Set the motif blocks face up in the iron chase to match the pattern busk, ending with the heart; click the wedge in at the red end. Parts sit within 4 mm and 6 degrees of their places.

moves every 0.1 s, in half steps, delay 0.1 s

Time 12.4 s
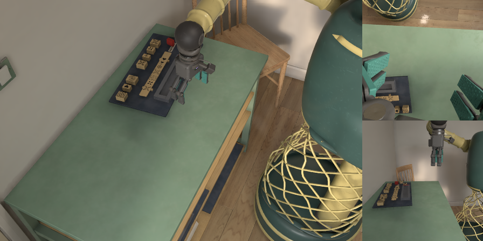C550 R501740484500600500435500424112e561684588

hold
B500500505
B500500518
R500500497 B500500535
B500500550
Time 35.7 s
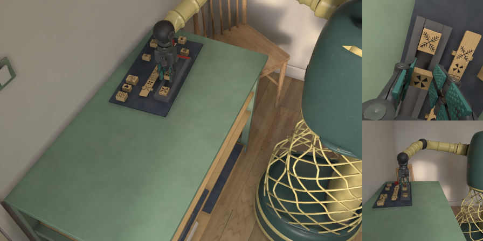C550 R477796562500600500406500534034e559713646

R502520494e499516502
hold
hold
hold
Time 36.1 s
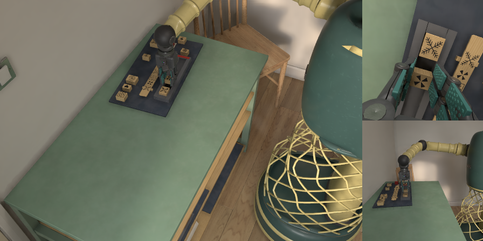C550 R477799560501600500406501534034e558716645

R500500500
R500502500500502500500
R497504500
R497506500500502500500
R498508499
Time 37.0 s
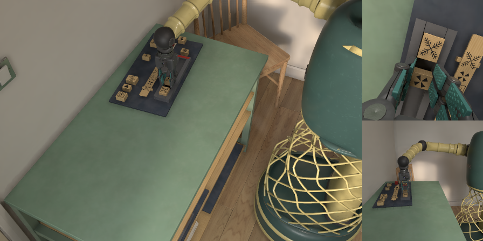C550 R477802560501600500406501535034e558718645

R500510500
R498508499
hold
R500502500
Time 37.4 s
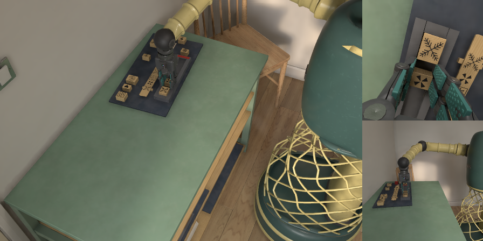C550 R476803560501600500406501535034e558718644

hold
hold
hold
R500498500500500500515
R500498500500500500512
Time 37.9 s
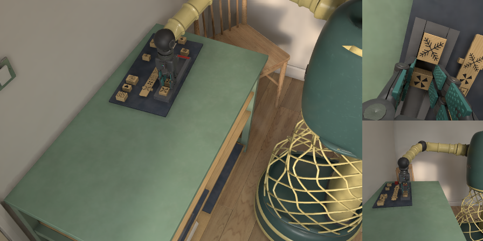C550 R476804560501600500406501535034e558719644

hold
hold
hold
hold
R500488497
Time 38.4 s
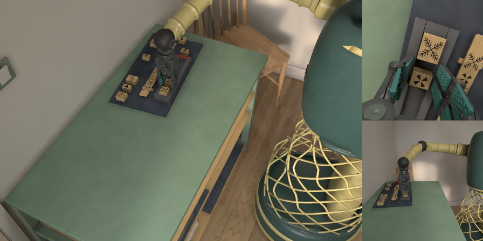C550 R476803560501600499406501535046e558718644

R497476498500504500500
R485464496500514500500
R469460491500528500500
R450468483500546500500
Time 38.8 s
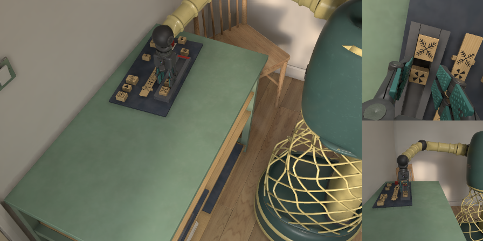C550 R473797559500600499411501545046e556715642

R433482478500560500500
R426494475500568500500
R421500474502572501500
R420500475502574501500
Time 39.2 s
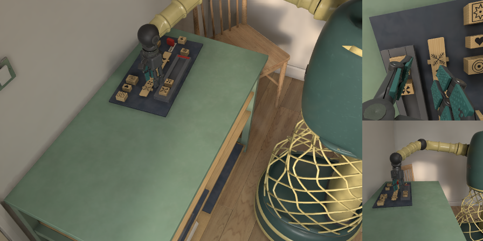C550 R458795555501600499443501582046e548714630

R420500475502572501500
R420500475502572501500
R420502475500572503500
R423502475500572503500
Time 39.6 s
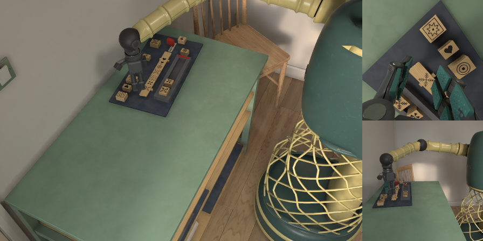C550 R443794550501600499486501599046e542716617

R429502477502568501500
R444510481502552501500
R460520486500536503500
R479524494500520503500
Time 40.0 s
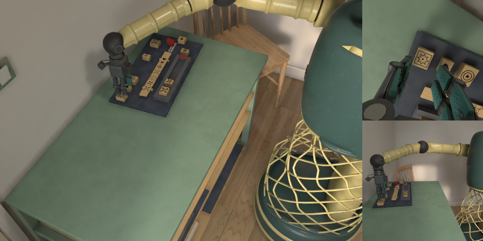C550 R429796545501600499530500596046e535720600

R493522499
R499514502
R500504500502500501500
hold
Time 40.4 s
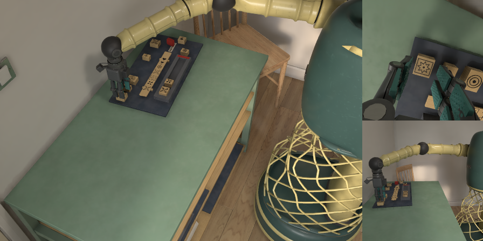C550 R427800545500600499535501594046e534723596

hold
R500506500
R500514500502500501500
R500522500
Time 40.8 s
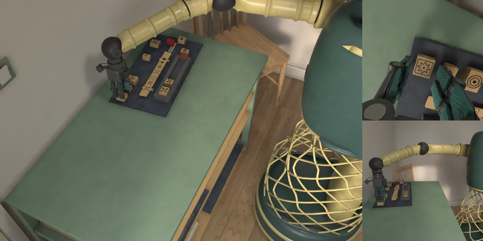C550 R427800545500600500535500594046e534723596

R501522498
R500518500
R500512500
R500506500
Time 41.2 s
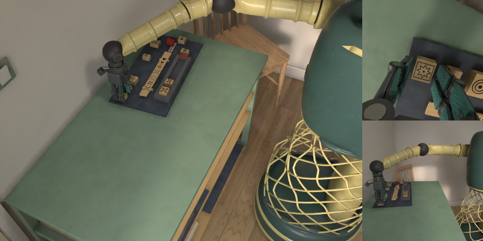C550 R427805545500600500535500594046e534726596

R501502498
hold
hold
R500500500500500500480
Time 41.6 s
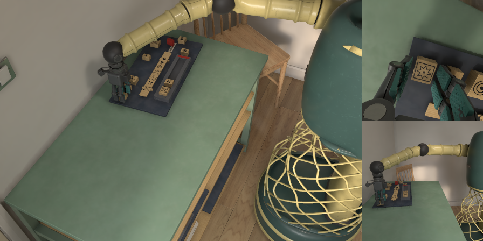C550 R427805545500600500535500594046e534726596

hold
hold
hold
R500498500
R502486501
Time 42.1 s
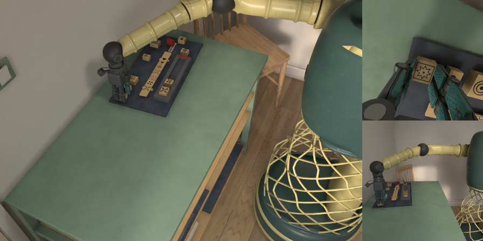C550 R427805545500600500535500594034e534726596

R504472501500496500500
R517458508500486500500
R534450519500474500500
R556456532500454500500
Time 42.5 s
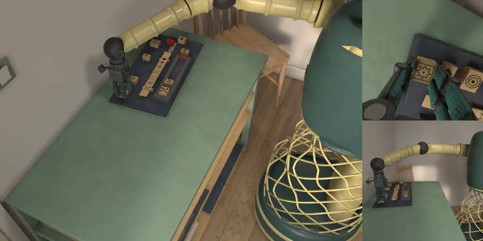C550 R429799546499600501529500596034e535722598

R575468541500438500500
R584484546500430497500e545480604
R588496546500428497500e548490601
R588502546500428497500e550494595
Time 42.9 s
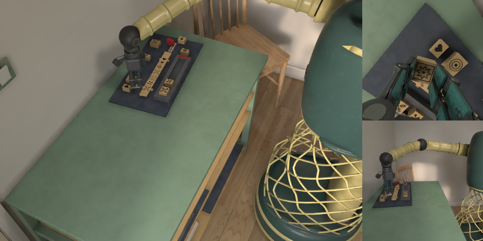C550 R448794556498600501477499597034e545714624

R591500546500426497500e552492589
R591500546502426497500e556498587
R590500548502426497500e557496580
R585502547500428497500e557498576
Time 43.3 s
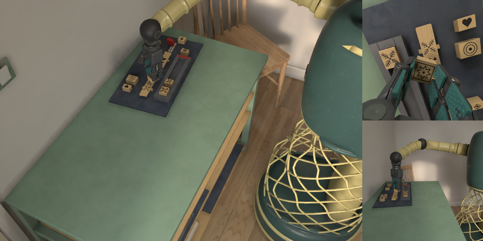C550 R464793564498600501435498576034e554713638

R582504544500432497500e557502570
R567512535501446498500
R545522523501462498500
R523526510500480497500
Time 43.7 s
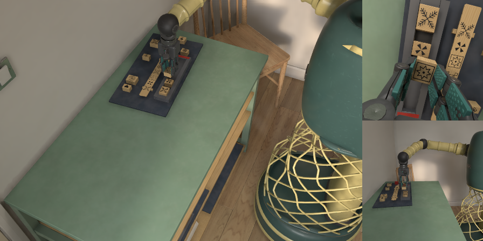C550 R481796573498600500408498538034e567713654

R509524505500492497500
R503514500
hold
hold
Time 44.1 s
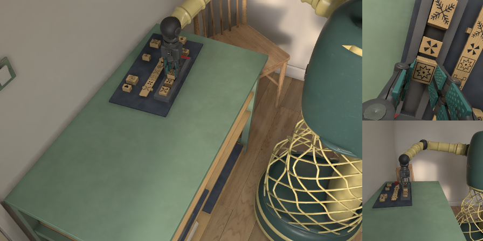C550 R482799574499600500406499535034e567715655

R500500500
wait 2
R501500498
R500504497
R500508497
R498510496
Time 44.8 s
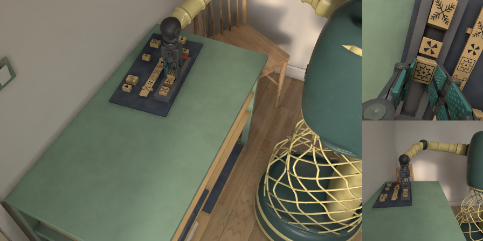C550 R482800574499600500406499535034e567715655

R498510496
R500510497
R500508497
R499508494
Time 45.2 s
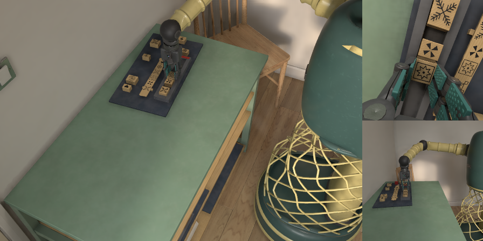C550 R481802573499600500406499535034e566717654

R496506492
R495502491
R496500489
R496500489
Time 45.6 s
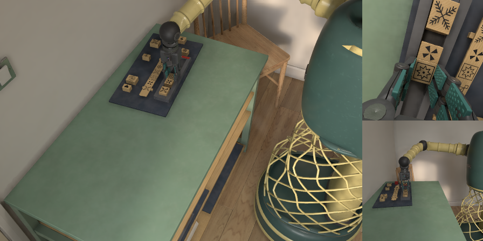C550 R481803571499600500406499535034e565717653

R496500489
R496500489
R497500488
R497500488
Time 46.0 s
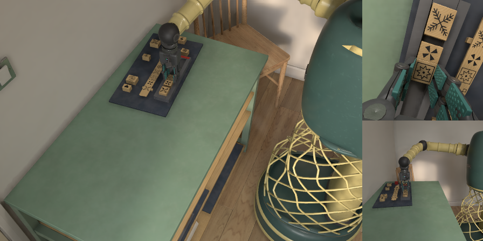C550 R480803569499600500406499535034e563717651

R496502489
R496502492
R499502494
R500502497
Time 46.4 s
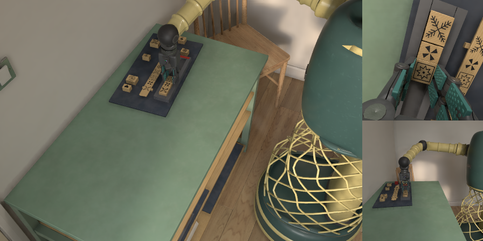C550 R479803567499600500406499535034e562717650

hold
hold
R500502500501500498514
R500502500501500498513
hold
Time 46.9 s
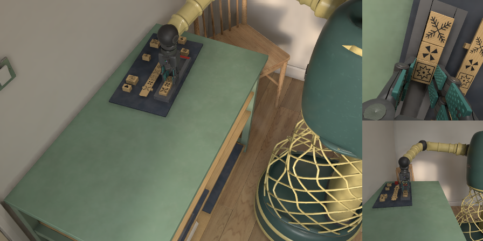C550 R479804567500600500406500535039e562717649

hold
hold
hold
R500488500500502500500
R498474503500504500500
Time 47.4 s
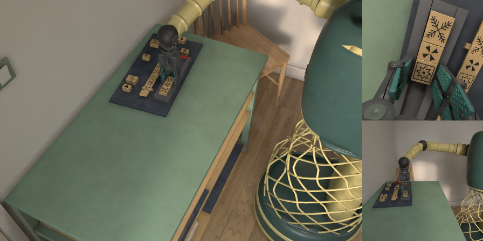C550 R479804567500600500406500535047e562717649

R492462519500514500500
R489460540500528500500
R481470569500546500500e524490524
R474486591500560500500e528500529
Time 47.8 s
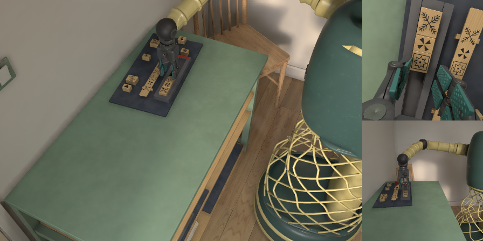C550 R478797571500600500411500545047e564713651

R471496602500568500500
R470498606500572500500
R470500606500574500500
R469500608500574500500
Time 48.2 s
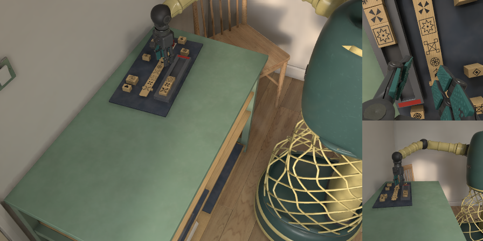C550 R472795592500600500442500582047e570713657

R469502608501572498500
R470500606503572500500
R471500602502570501500
R471500595502566501500
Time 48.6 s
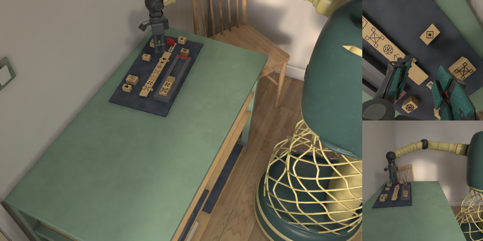C550 R464795618501600500501500600047e574714661

R478510577502552501500e503514505
R484516553502536501500
R492520527502518501500
R497518508502506501500
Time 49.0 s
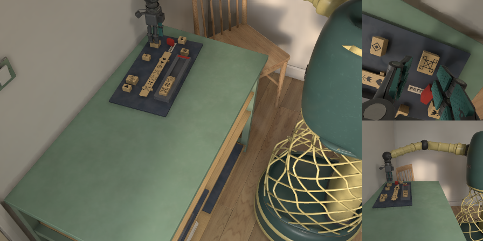C550 R460797632501600499533501594047e574716661

R500512497
hold
R501500498
hold
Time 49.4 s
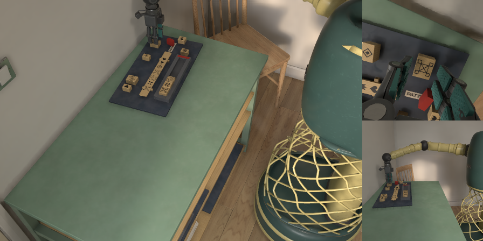C550 R459800633500600500536500593047e573717661

hold
R500506500
R500512500
R500520500
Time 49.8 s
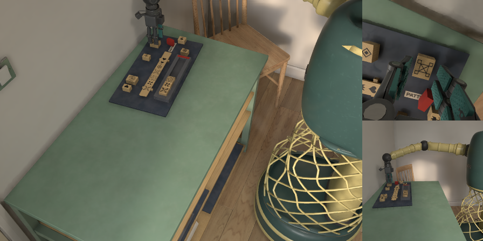C550 R460801634500600500536500593047e573717661

R500522500502500501500
R500520500
R500512500
R500506500
